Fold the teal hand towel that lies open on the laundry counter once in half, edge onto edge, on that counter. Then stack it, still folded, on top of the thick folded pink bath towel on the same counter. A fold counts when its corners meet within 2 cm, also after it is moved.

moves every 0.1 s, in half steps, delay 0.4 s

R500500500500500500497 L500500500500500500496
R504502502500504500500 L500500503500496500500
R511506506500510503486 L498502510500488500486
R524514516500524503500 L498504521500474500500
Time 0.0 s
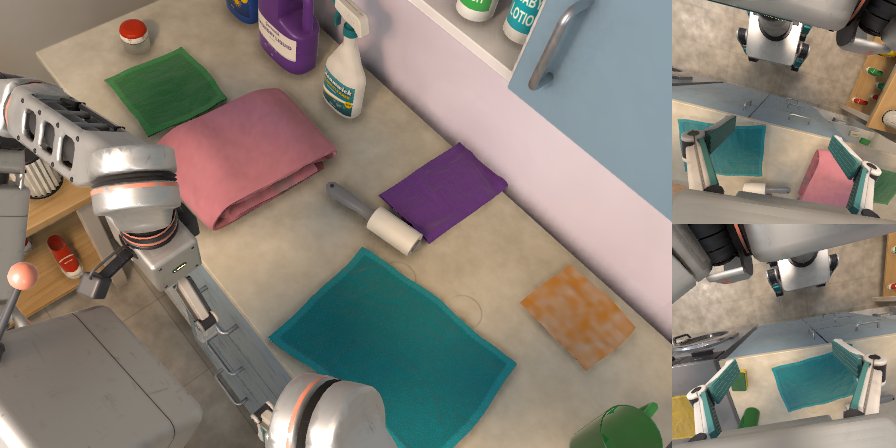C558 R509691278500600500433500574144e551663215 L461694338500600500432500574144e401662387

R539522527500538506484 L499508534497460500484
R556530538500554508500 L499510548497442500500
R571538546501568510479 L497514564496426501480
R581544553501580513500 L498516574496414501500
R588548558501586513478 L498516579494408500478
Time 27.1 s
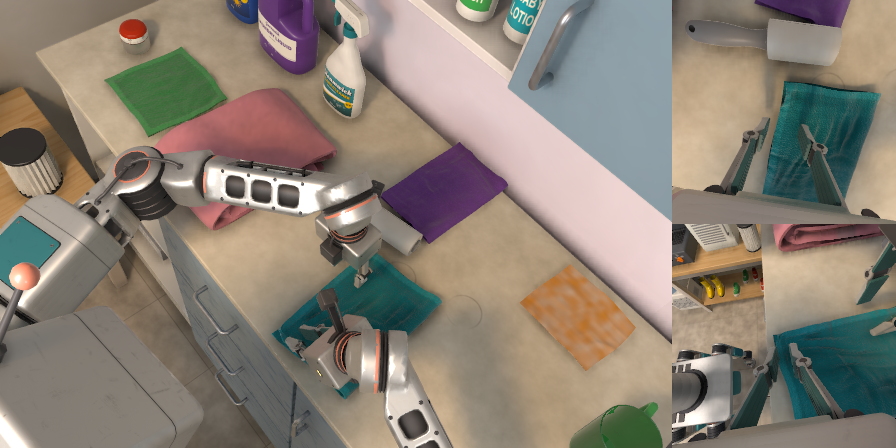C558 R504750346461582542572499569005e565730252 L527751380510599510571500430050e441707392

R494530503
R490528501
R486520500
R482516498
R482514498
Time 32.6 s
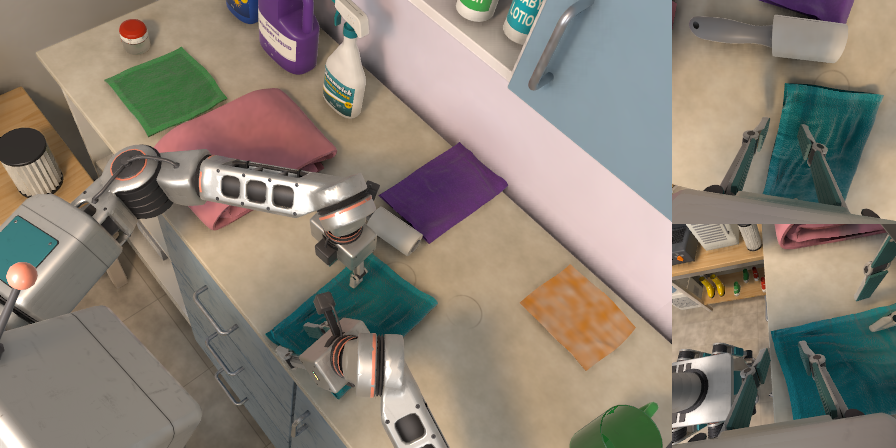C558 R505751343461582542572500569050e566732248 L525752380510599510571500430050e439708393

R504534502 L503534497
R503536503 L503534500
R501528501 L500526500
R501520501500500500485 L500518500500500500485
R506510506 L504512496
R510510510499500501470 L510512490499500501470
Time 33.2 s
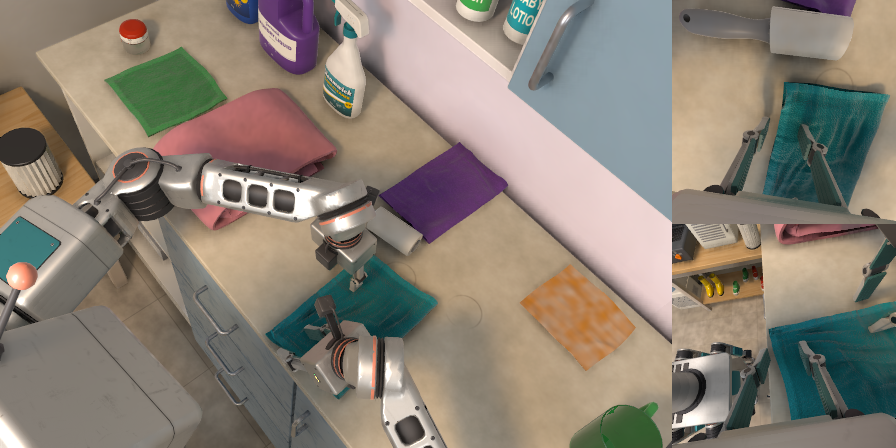C558 R506756343461582541572500569050e567735247 L525757380510599510571500430050e439711394

R512508513 L515512486
R512508513499500501490 L516512488501500501467
R515506516497500500490 L514510489
R515506516497500500494 L516508488
R512504513497500500494 L513508490
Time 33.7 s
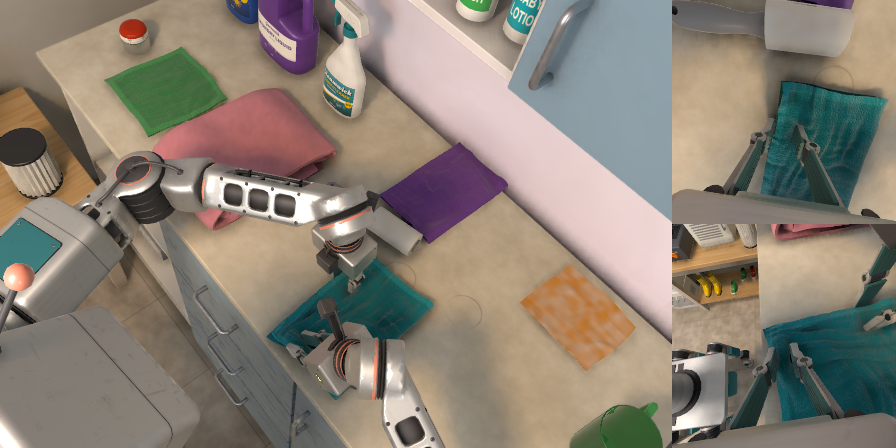C558 R507758345460582542572500569020e566736247 L527758378510599509571499430020e440712393

Re498506507
hold
hold
L503506500
R501502501
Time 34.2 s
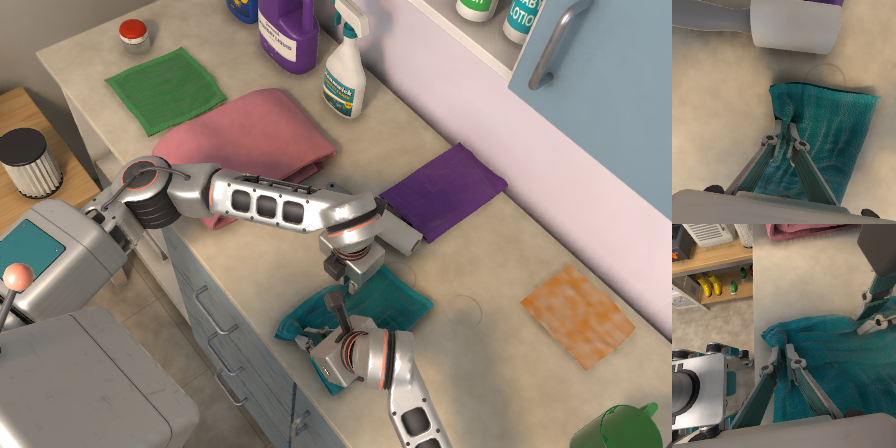C558 R510758347460582541572500569008e566736248 L529758376510599510571500430008e443712391

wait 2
R498498504 L500502503501500501500
R494490508501500501500 L496494507503500500500
R487474515504502502500 L487480515507500502500
R477458522507502504500 L478464526511500500500
R462440533508502506500 L467444534517502500500
R452432543511502509500 L455434543520502501500
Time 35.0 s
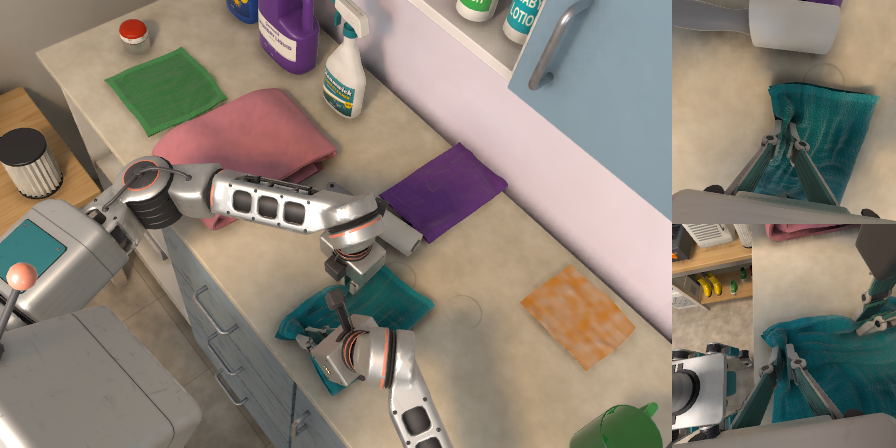C558 R510757348460582541572501569008e566736249 L529757376509599510571501430008e443711391

R441430554514504512500 L446432554523504501500
R432434562515504513500 L436434563523504501500e441450525
R426442570515504516500 L430440569525506501500e431456529
R424450574518504516500 L426448573525506501500e428460529
R429460573518504516500 L429460570524506502500
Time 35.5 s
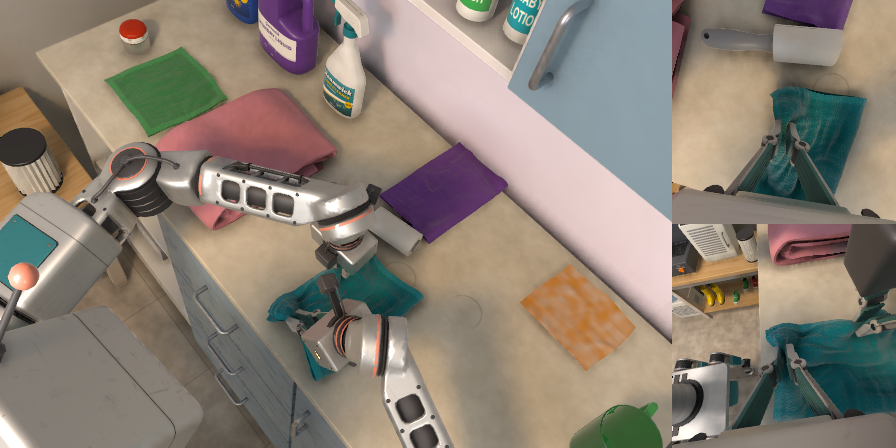C558 R503746354458578546573499568008e563732257 L523747383510597521571508430007e436701394

R436468566517504515500 L436468563520504503500
R452476551512504510500 L451476550514502503500e446470513
R467486534508502509500 L467484534510502502500e463472505
R484492518 L484492518
hold
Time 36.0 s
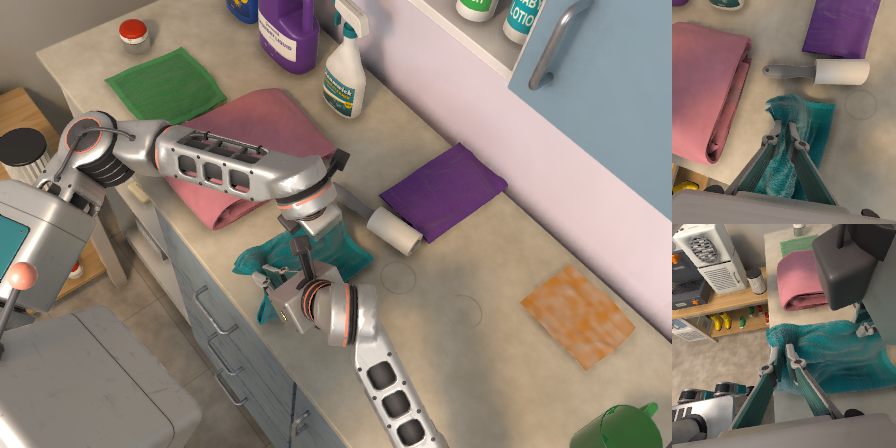C558 R487734369451567556575499566008e554733270 L508735398512592538567521429007e421693400

L499502501501500501500
hold
hold
R500502500
hold
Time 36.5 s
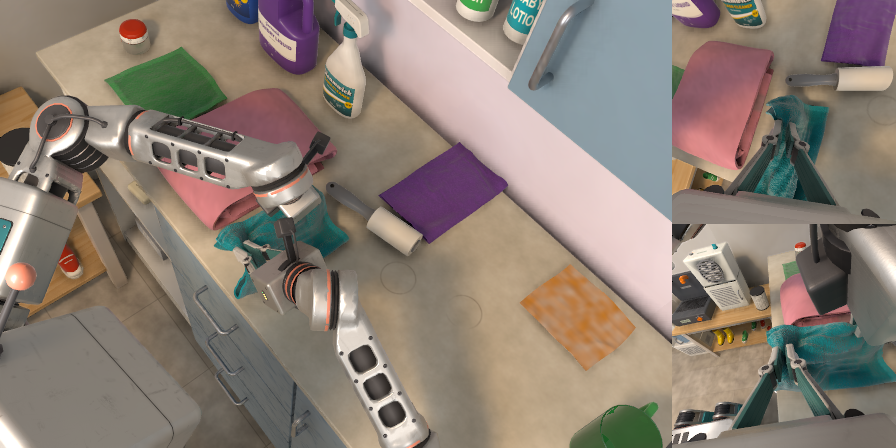C558 R481732375449562560576500565008e551735274 L502732403511590543566525430007e416689401

hold
R500502500 L503502500
hold
hold
hold
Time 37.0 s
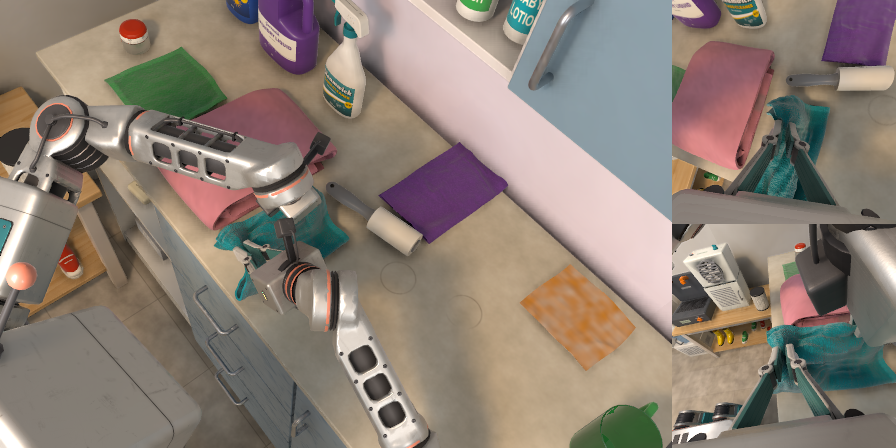C558 R481732375449562560576500565008e551735274 L502733403511590543566526430007e416689401

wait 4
Re510482493
Re520454484
R500500500e526430475
Re526416472
R500500500e522414471
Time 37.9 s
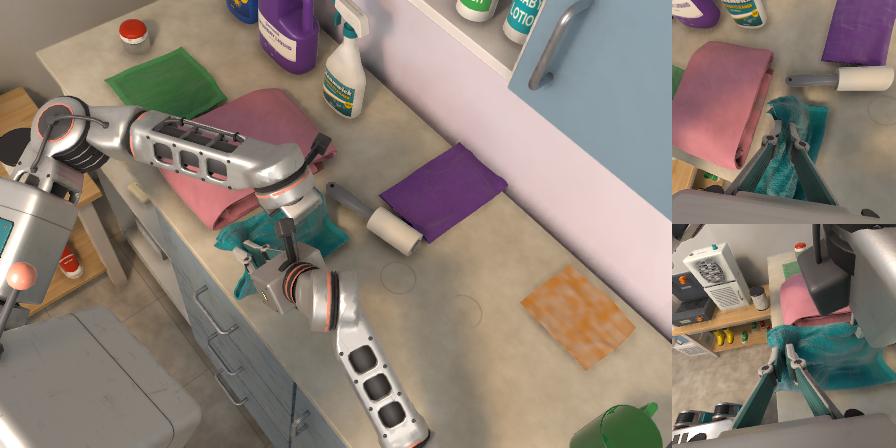C558 R481732375449562560576500565008e551734273 L502733403511590543566526430007e416689401

R500502500500500500500e515412472
Re509412475
Re504410475
R500498500e498418480 L499498501
R497494508503502503500e493444490 L494494508
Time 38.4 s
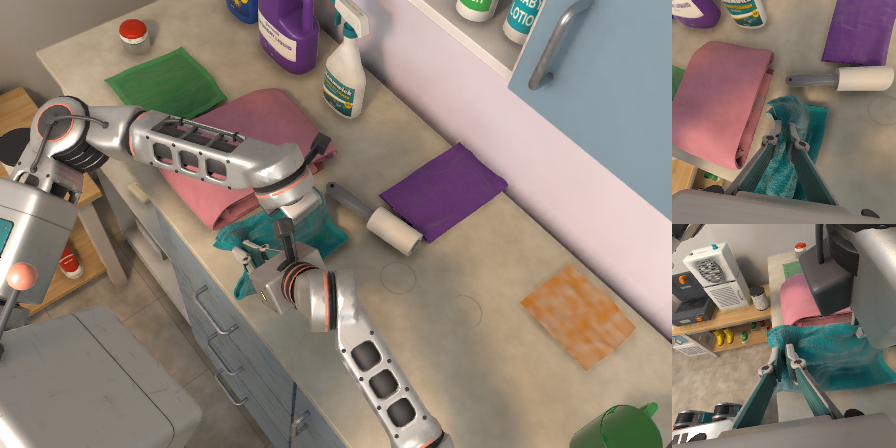C558 R481732376449562560576500565008e556717268 L502733403511590543566526430007e416690401

R488488517504502504500 L485486517501502501500
R471476533510502507500 L469474535503502503500
R458468551514502512500 L459466553507502504500
R448462574518504516500 L447460575508504506500
R445460590521506516500 L447456589511504509500
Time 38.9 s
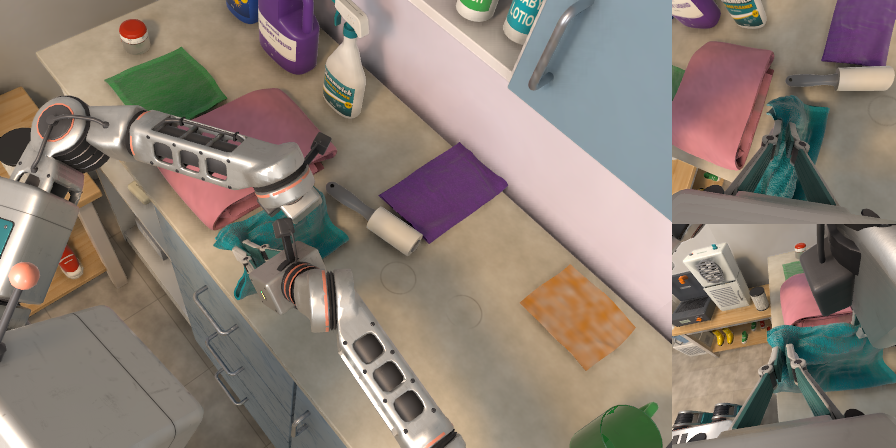C558 R481732376449561561576500565007e556702264 L502732404511590543566526430007e415689401

R452466603522508518500 L455464603514506509500
R463480612522508518500 L467478611517506509500
R478498617522510518500 L480496613518508508500
R486514616524510516500 L489512610518508508500
R484528606521510513500 L487524600518508508500
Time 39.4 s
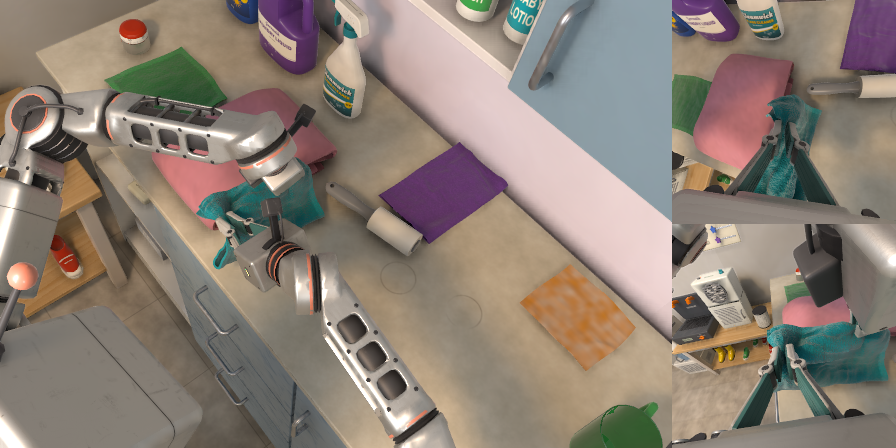C558 R471724390445549568578500563007e548706275 L492724418508588548563532430007e405684402

R479542594519510512500 L483534587515508507500
R472552578514508509500 L475542573514506506500
R467558564510506507500 L469548560510504505500
R468558547 L468550544
R469556535 L468550533
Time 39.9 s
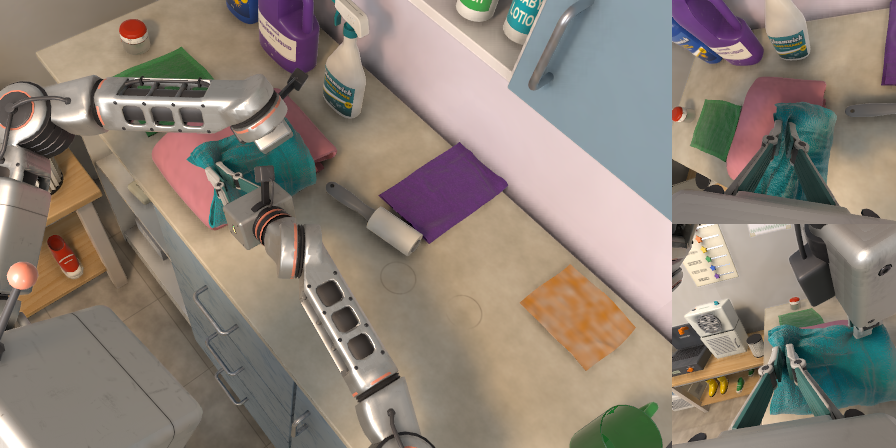C558 R466726414445531577581500558007e536720289 L488725441506582558557545431006e400688405

R477552525503502500500 L474546525
R481544518 L480540516
R487532512 L487530510
R491522508 L491520505
hold
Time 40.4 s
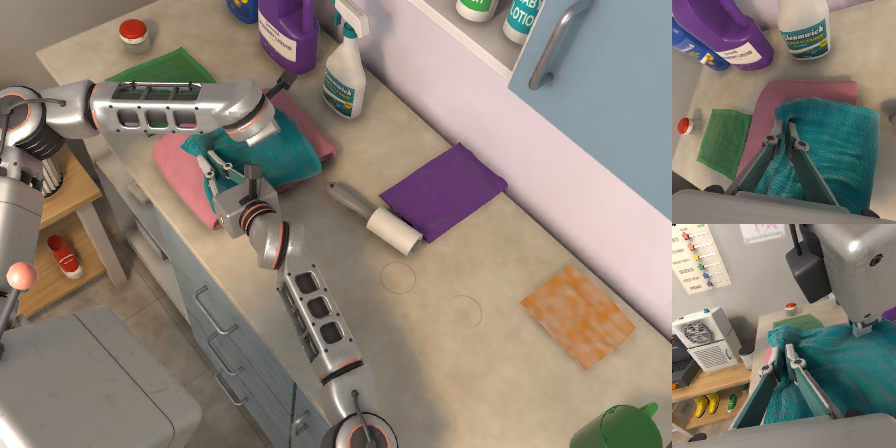C558 R459738426446525580583500556007e525731296 L481735453505578562554550432006e394695408

L499506501
hold
hold
L499500501
hold
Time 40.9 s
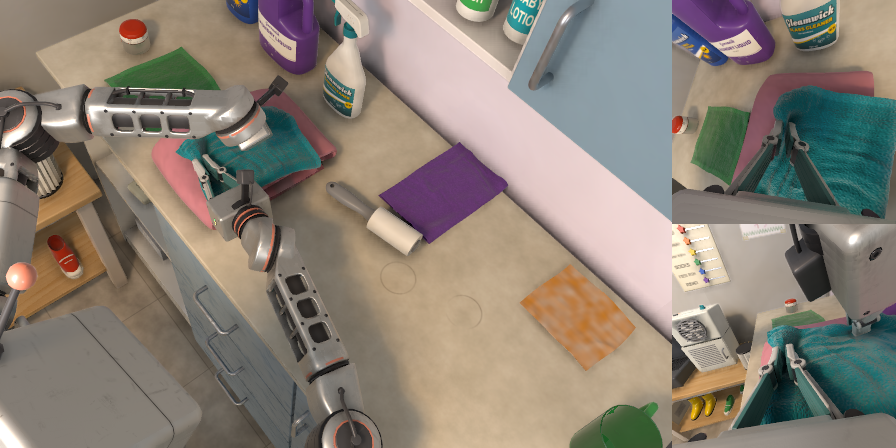C558 R457743428446524581583500556007e522734297 L479741455505578562554550432006e392697409

hold
L499498501
hold
L499498501
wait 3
R500496500500500500537 L500500500501502501500
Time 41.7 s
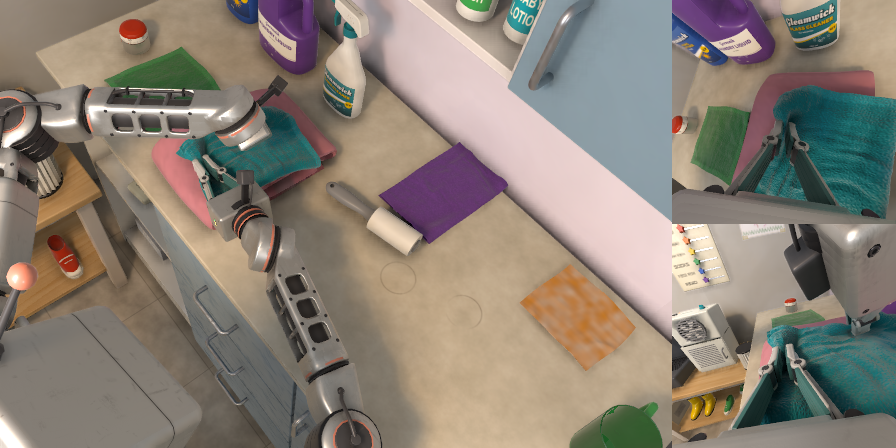C558 R457743428446524581583500556007e522734297 L479741455505579562554550432006e391697409

R500492500499500501500
R501490499
R503488497
R506484494
R510476488
R525466468493500496500
R540460446486500491500 L499498501
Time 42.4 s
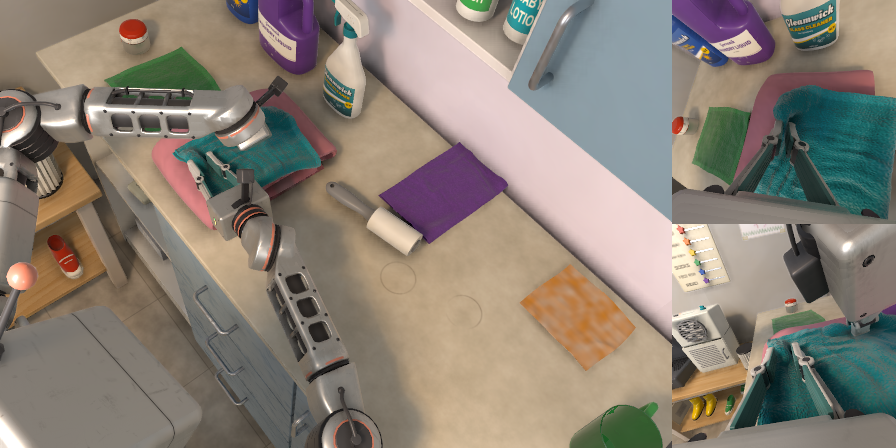C558 R457742428446524581583500556044e522733297 L479740455505578562554550432006e391697409

R553456422481500485500 L496490504501500501500
R559456405475500482500 L493478507504502502500
R564458396471500481500 L487462515508502500500
R562460391471498481500 L482452522514502500500
R562464389469498482500 L477452528517500500500e479474492
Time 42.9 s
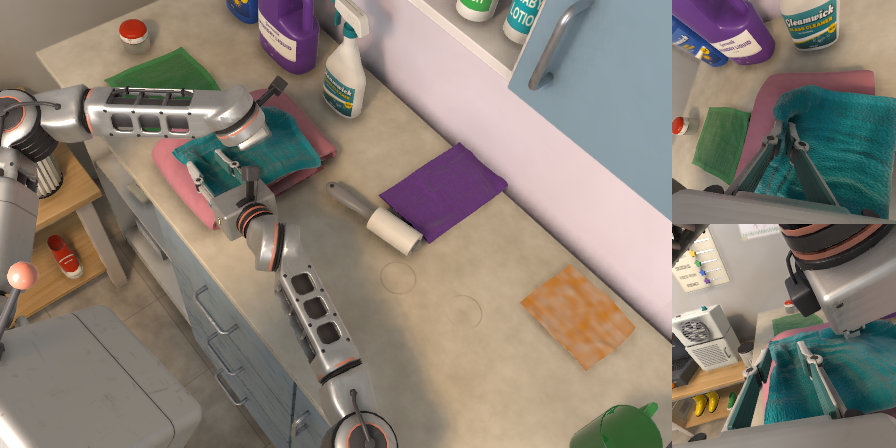C558 R462736422447530580583500555045e532722292 L479740455505578562553550432006e391697409

R560468388469498482500 L477458530518500502500e479474492
R559472394471498481500e534418432 L477468530518500502500
R555478401472498482500 L480476525516502502500
R546482421478498485500 L485486519
R533488441483498491500 L490492512506500500500
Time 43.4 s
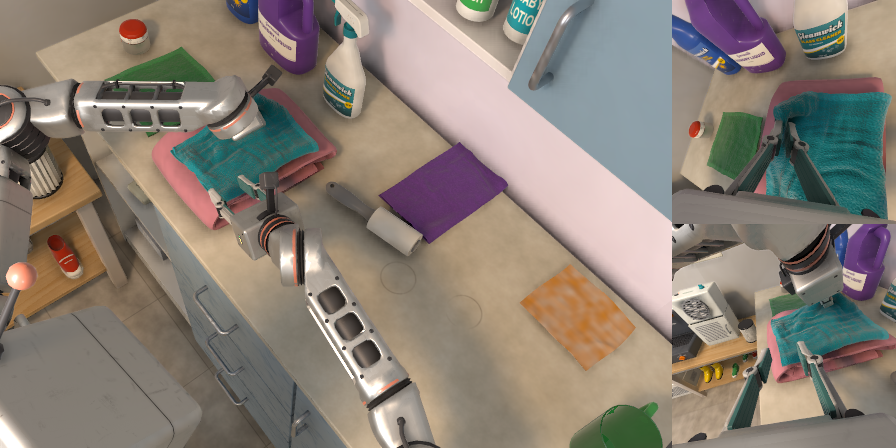C558 R475727399453552572584500555045e546702276 L475732459505573568553556436006e387692408

R519496468
R509500486494498497500
hold
R499498499499500499500
hold
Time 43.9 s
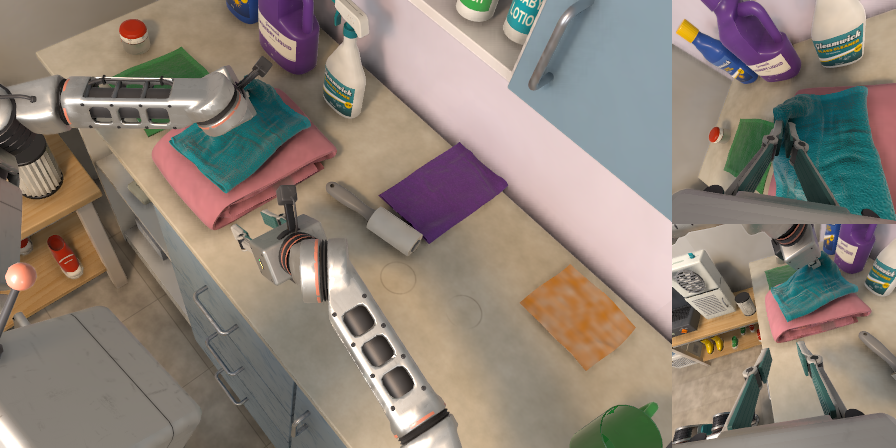C558 R486722381459567562584500555045e551691266 L471728464505567574552562441006e384691408

hold
hold
hold
R500498500
R500498500
